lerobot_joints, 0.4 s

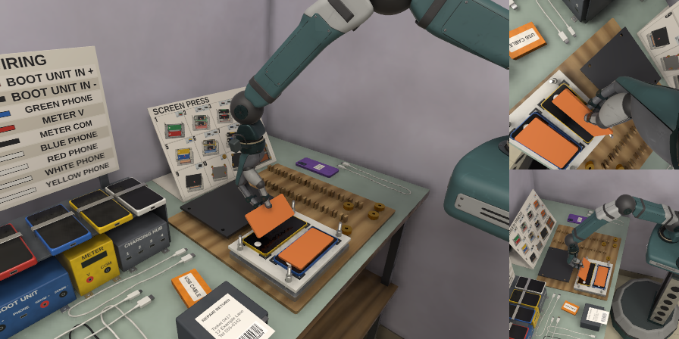R joints -31 56 83 49 20, 480 282 114, -68 -16 -72, 71 11 -69, 0, tips 15 40 124, 24 55 126, 6 55 125. Torso joints 742. Base. Camera -30 735 563, 69 -56 -46, -63 -78 1
{"j1.pos": -31.0, "j2.pos": 55.6, "j3.pos": 83.4, "j4.pos": 48.5, "j5.pos": 20.1, "grip.pos": 1, "thumb_x.pos": 15.2, "thumb_y.pos": 39.6, "thumb_z.pos": 124.4, "index_x.pos": 24.2, "index_y.pos": 54.8, "index_z.pos": 125.5, "middle_x.pos": 6.0, "middle_y.pos": 55.3, "middle_z.pos": 125.4, "t1.pos": 742.4, "forward.pos": 0.0, "left.pos": 0.0, "turn_left.pos": 0.0}

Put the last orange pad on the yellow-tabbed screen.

{"j1.pos": -31.1, "j2.pos": 59.1, "j3.pos": 81.1, "j4.pos": 51.4, "j5.pos": 20.3, "grip.pos": 0, "thumb_x.pos": 16.2, "thumb_y.pos": 50.2, "thumb_z.pos": 120.7, "index_x.pos": 22.8, "index_y.pos": 49.8, "index_z.pos": 123.8, "middle_x.pos": 5.6, "middle_y.pos": 50.3, "middle_z.pos": 123.3, "t1.pos": 742.5, "forward.pos": 0.0, "left.pos": 0.0, "turn_left.pos": 0.0}
